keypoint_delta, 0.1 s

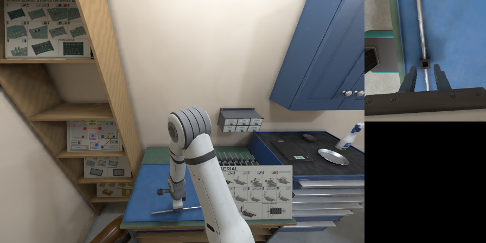R -27 763 350, 0 100 0, -11 0 99, 34. Base. Camera 1620, 0 51 86, 100 0 0

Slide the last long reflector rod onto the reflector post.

R500519500 B500500500
